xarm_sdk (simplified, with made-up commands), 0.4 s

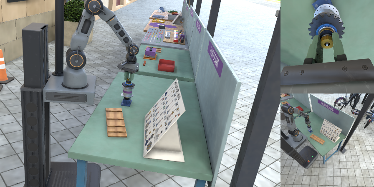R 386 57 1024, -1 1 -100, -85 53 1, 24. Base. Camera 227 -1645 1617, 13 92 -37, 99 -9 11
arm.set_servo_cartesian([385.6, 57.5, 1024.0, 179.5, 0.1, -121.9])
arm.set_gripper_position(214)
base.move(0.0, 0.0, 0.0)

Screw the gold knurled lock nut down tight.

arm.set_servo_cartesian([384.1, 56.4, 1023.9, 179.6, -0.4, -174.8])
arm.set_gripper_position(0)
base.move(-0.1, 0.0, 0.0)
